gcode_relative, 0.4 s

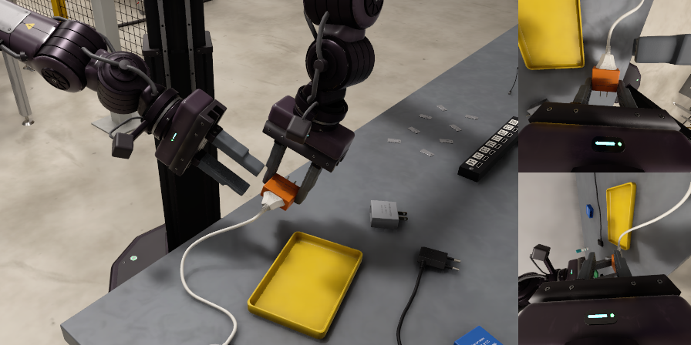R 562 78 122, 46 74 -50, -26 -42 -87, 34. L 528 140 76, -11 -28 -95, -61 -74 29, 44. Camera 1149 2 531, -82 13 -56, 15 99 0

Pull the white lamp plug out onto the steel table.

T1 G91 G1 X-0.1 Y2.3 Z0.2 A0.3 B0.0 C0.0 S33.6
T2 G91 G1 X19.1 Y5.5 Z22.2 A-7.7 B7.2 C5.3 S34.6
